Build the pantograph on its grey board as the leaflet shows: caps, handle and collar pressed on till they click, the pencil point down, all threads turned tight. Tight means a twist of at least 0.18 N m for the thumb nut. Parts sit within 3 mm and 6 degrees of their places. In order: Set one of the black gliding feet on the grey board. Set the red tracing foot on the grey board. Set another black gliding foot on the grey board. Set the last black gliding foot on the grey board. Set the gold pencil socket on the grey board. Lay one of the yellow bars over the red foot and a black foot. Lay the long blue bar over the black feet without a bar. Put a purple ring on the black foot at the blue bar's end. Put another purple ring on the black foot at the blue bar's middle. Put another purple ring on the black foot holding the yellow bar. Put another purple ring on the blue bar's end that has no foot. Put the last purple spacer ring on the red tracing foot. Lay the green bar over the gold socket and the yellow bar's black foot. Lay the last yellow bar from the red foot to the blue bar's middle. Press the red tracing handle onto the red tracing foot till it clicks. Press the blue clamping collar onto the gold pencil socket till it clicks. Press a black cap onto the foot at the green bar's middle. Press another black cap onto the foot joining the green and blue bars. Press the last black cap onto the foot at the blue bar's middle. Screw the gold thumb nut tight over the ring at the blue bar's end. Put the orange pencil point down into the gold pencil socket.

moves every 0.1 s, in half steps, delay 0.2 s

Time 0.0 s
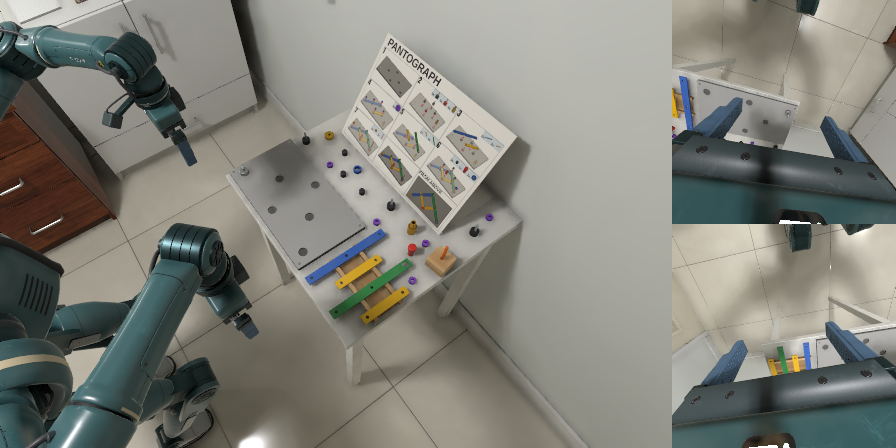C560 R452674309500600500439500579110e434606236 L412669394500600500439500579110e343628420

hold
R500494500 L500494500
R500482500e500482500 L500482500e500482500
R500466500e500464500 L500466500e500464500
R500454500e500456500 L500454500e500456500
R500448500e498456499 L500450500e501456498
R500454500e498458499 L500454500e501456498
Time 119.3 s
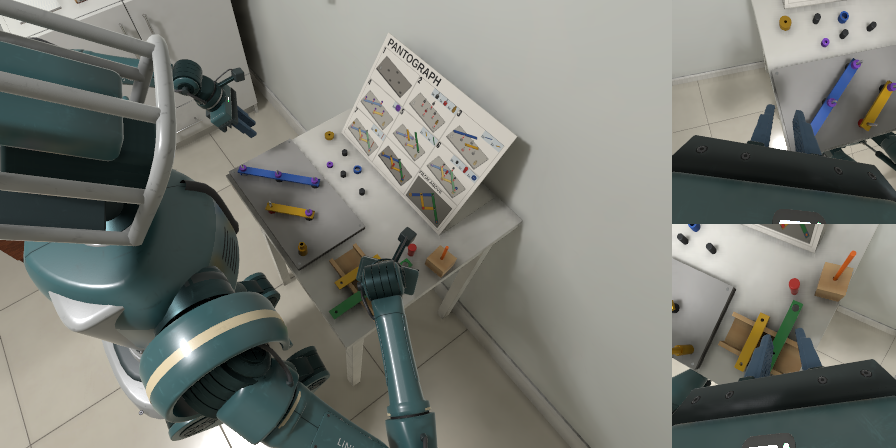C560 R521712348514587548596500473033e524677252 L440706439549587508517500401027e341638424

R454510617500486500500 L499500502500498500500
R451510618502484501500
R452510616502484501500 L500500500
R452510616500486500500
R453510619500486500500
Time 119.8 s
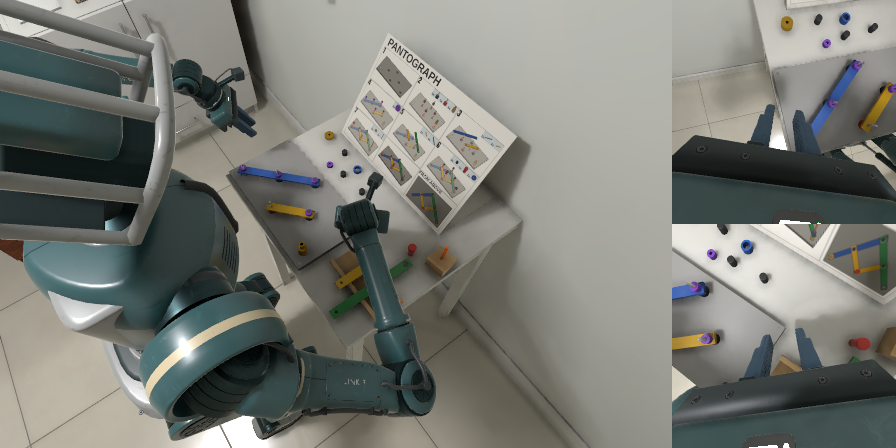C560 R507716381506587549599500488033e522685287 L440706439549587509518500402027e341638424

R454510617502486501500
R454510617502484501500
R456510612502486501500
R458510602502488501500
R468506578502490501500
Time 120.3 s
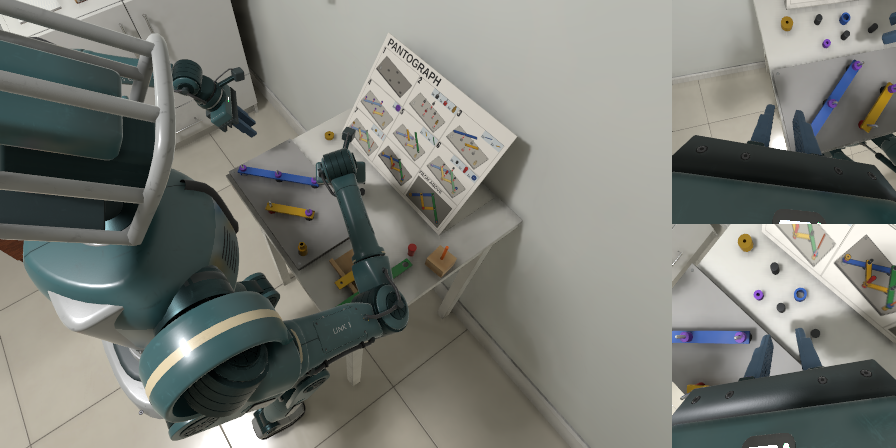C560 R494719414499587549600499502033e510681318 L440706439549587509518500402027e341638424

R482504547502494501500
R494502524
R497502512502498501500
R497500507
hold
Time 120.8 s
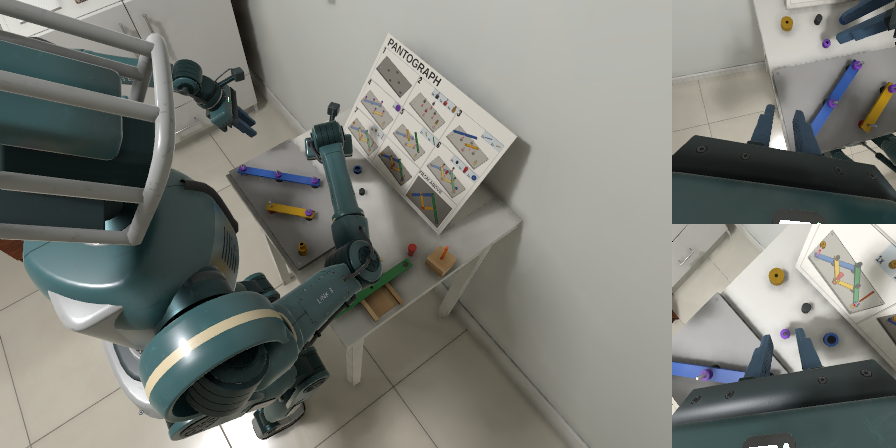C560 R488720429496587549600500508033e503676328 L440706439549587509518500402027e341638424

hold
hold
R500528504
R500554509
R500554509
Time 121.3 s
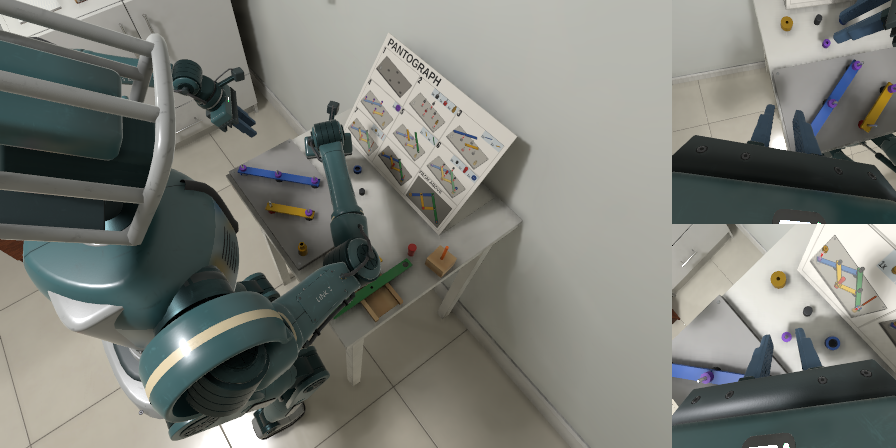C560 R488722430496587550600500509033e502677329 L440706439549587509518500402027e341638424

R499536508
R500520504
R499510502
hold
hold
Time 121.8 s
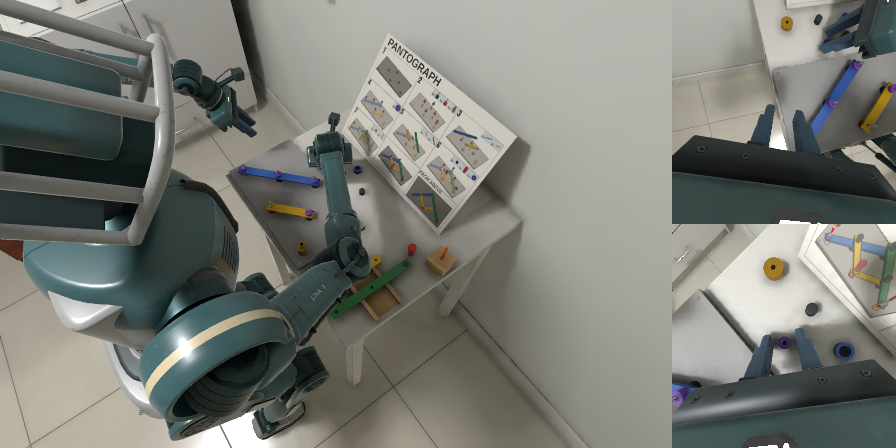C560 R488731432496587550600500509033e498678330 L440706439549587509518500402027e341638424

hold
R501500498500500500481
hold
R500500500
hold
hold
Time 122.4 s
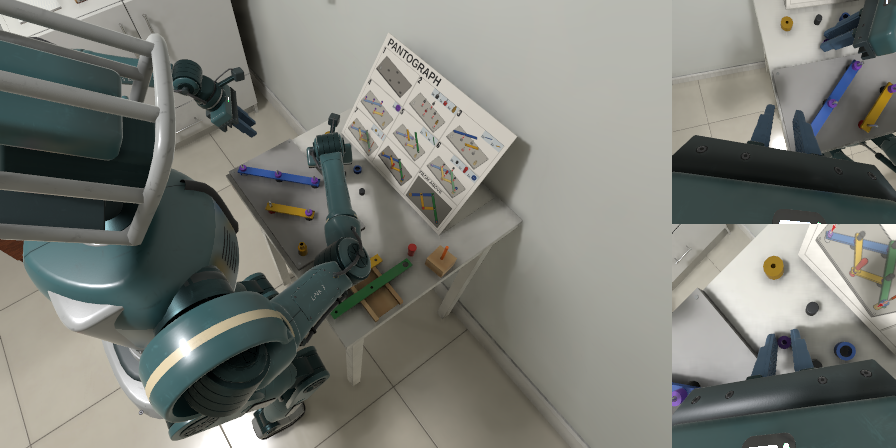C560 R488732432496587550600500509017e498679330 L440706439549587509518500402027e341638424

hold
R500486500501500498496
R500464500
R494448493
R485440480
R466448457
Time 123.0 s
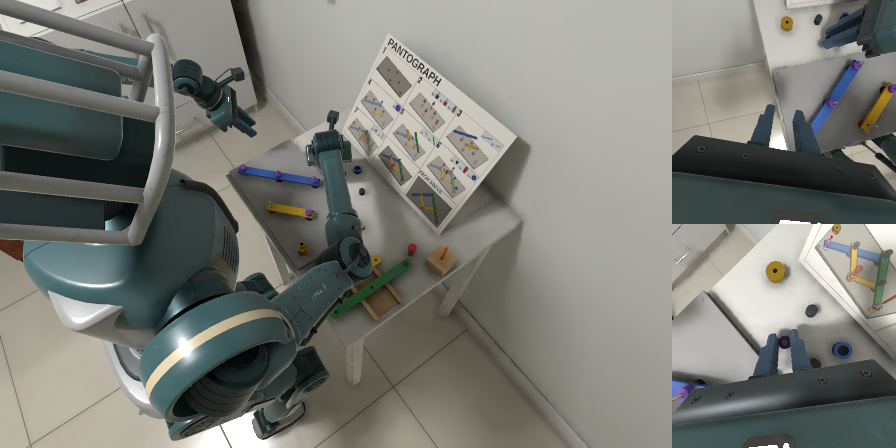C560 R487726432496586550600499509017e501677330 L440706439549587509518500402027e341638424

R441468429e521532457
R427486412
R423492406
R421494405
R423498406
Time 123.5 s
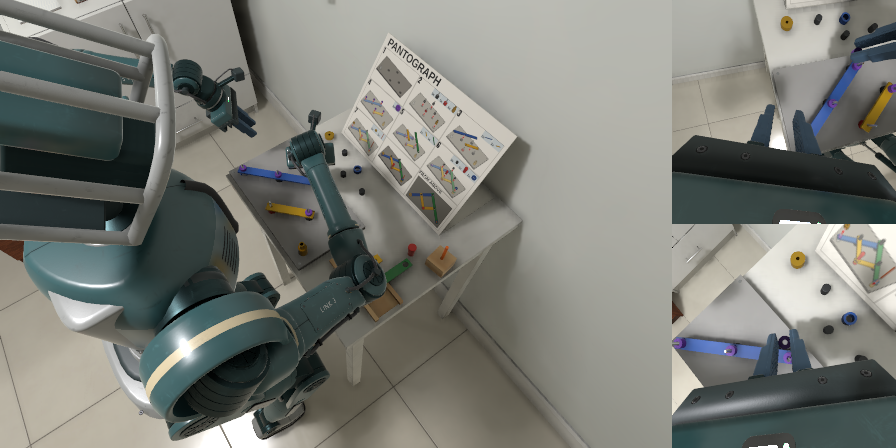C560 R474716415496586551600499509017e506684318 L440707439549587508518500402027e341638424

R427502412
R434506421
R450506439
R468504462
R484502482
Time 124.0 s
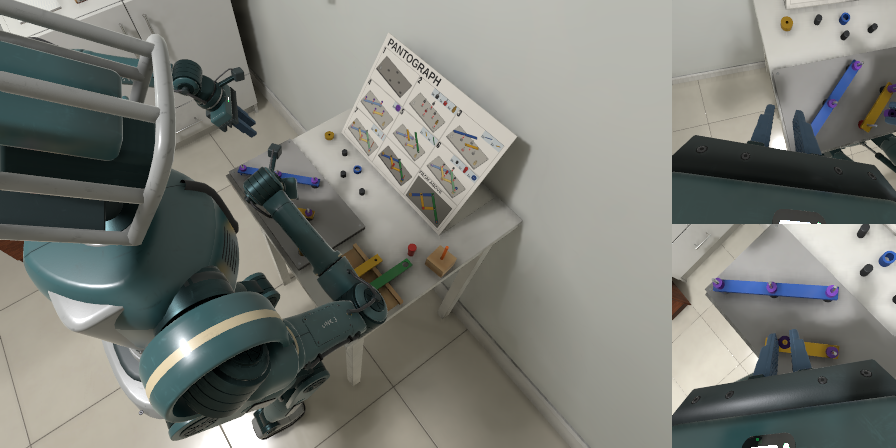C560 R454715391496586550600499509017e505691310 L440706439549587509518500402027e341638424

R492502492
hold
hold
hold
R500502511
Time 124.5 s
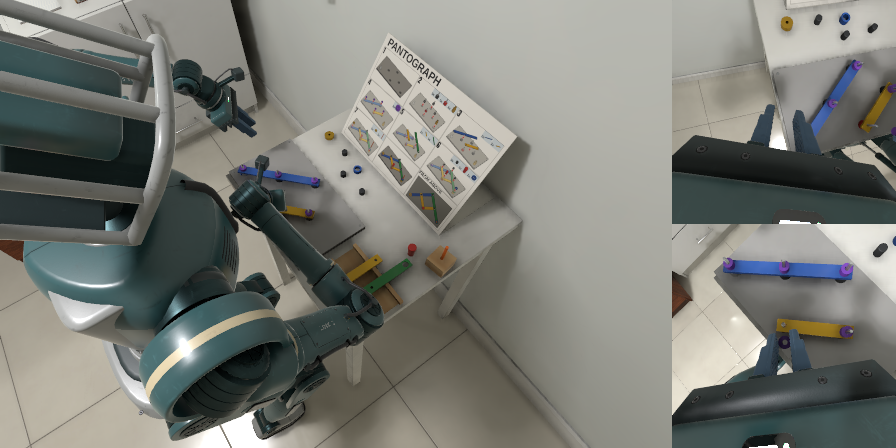C560 R451716387496587550600500509017e504692310 L440706439549587509518500402027e341638424

R497504523
R497504527
R497504527
R500506520
R500506511
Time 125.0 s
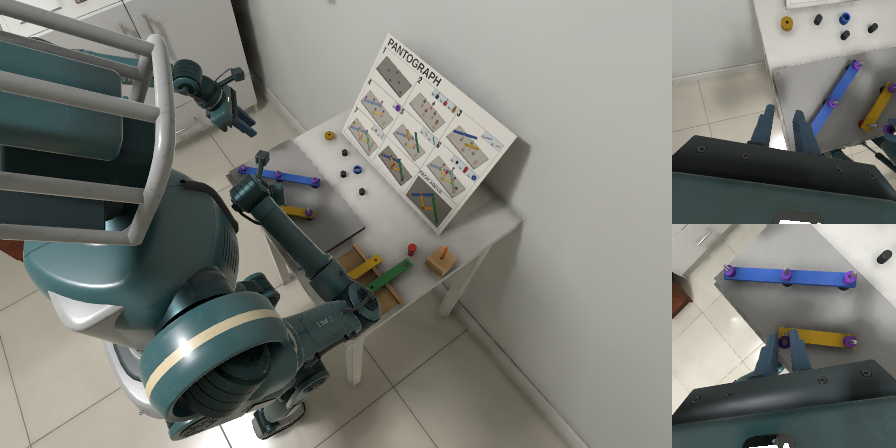C560 R451717392496587550600500509017e502691313 L440706439549587509518500402027e341638424

R500506504
R499504502
hold
hold
hold
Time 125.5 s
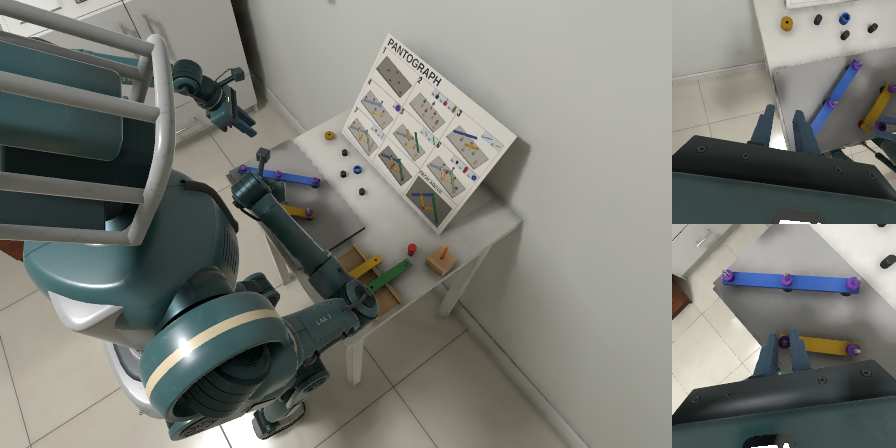C560 R451718394496587550600500509017e502691314 L440706439549587509518500402027e341638424

R500502500
R500504500
R500506500
R500508500
R500508500
R500510500
R500512500
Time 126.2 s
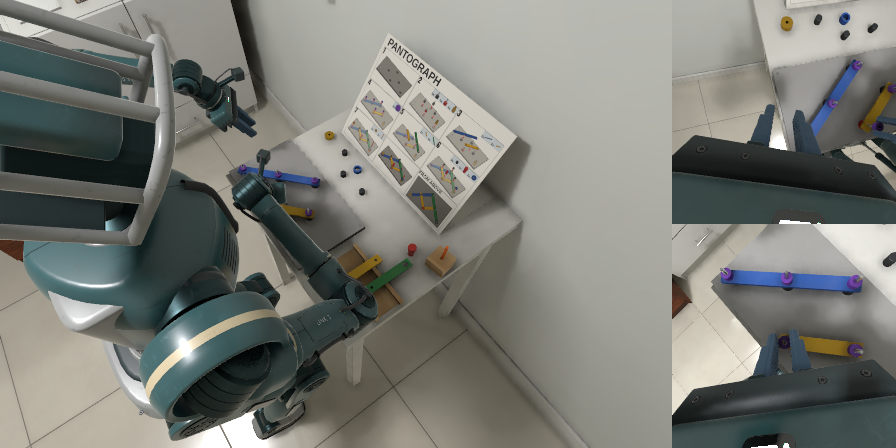C560 R451720394496587550600499509017e502692313 L440706439549587509518500402027e341638424

R500512500
R500510500
R500510500
R500510500
R500510500
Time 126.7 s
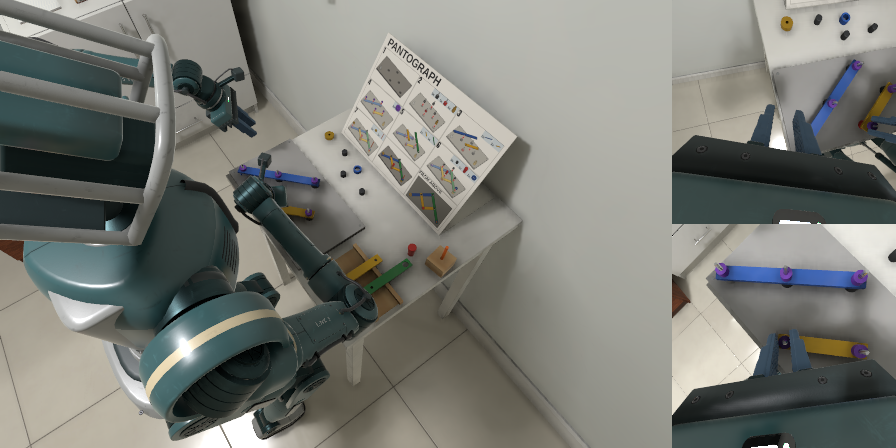C560 R451723394496587550600500509017e501693312 L440706439549587509518500402027e341638424

R502508501
R502506501
hold
R500500500
hold
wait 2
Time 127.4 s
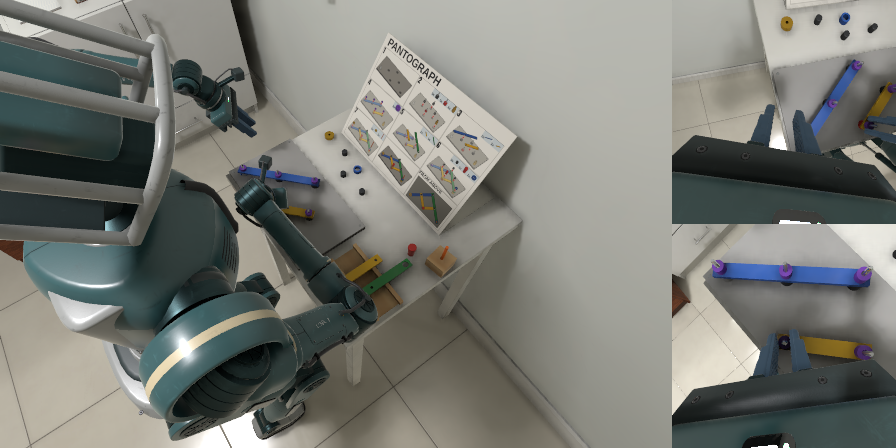C560 R451724394496586550600500509017e501693312 L440707439549587509518500402027e341638424

hold
hold
R500500500500500500515
hold
hold
hold
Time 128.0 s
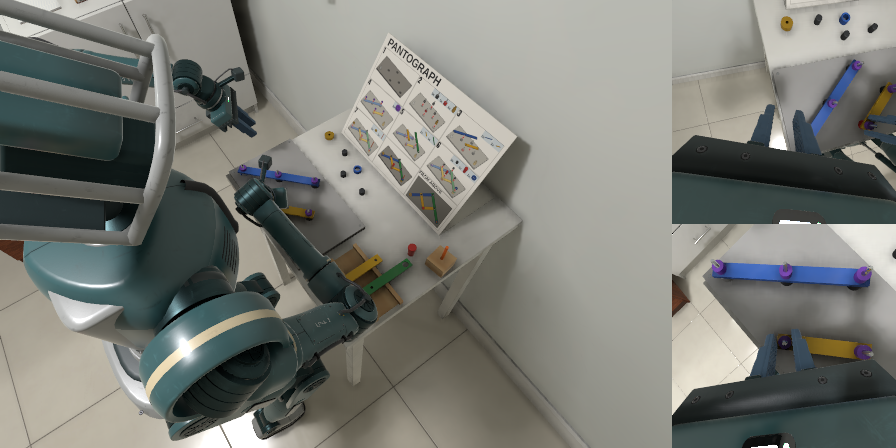C560 R451724394496587550600500509031e501693312 L440706439549587509518500402027e341638424

R501494498
R501472498
R503450499
R504438495500494500500
R513442486500484500500
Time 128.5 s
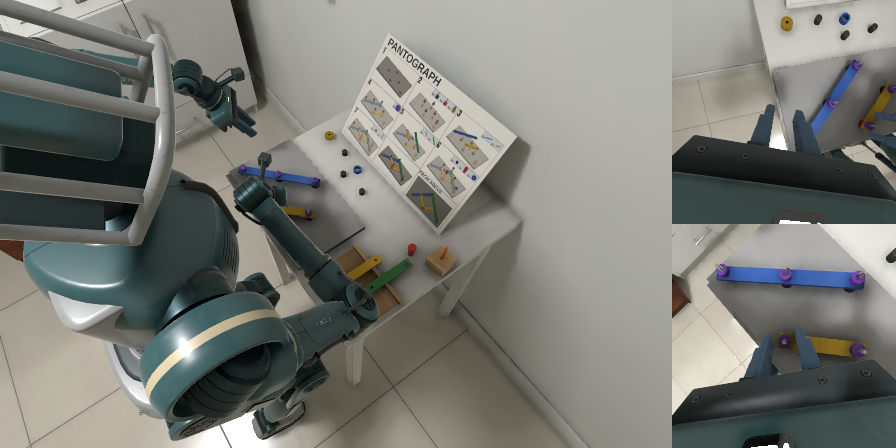C560 R451718394496586550600499509032e502691313 L440706439549587509518500402027e341638424

R536470463500460500500
R558498442498436499500
R567508431498426499500
R568510429499424502500
R568512429499424502500
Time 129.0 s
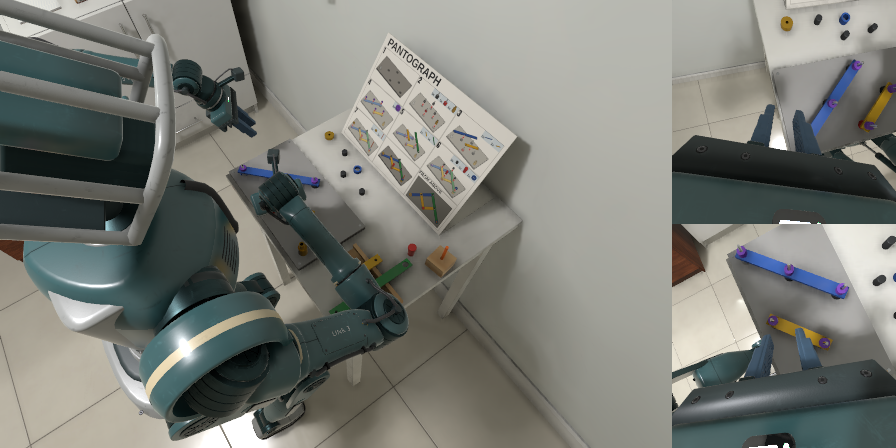C560 R462711382476587543586499551032e519683300 L440706439549587509518500402027e341638423

R569512427499424502500e539466430
R572510424498422499500e529470443
R572510424498422499500
R574510425499422502500
R574510425499424502500
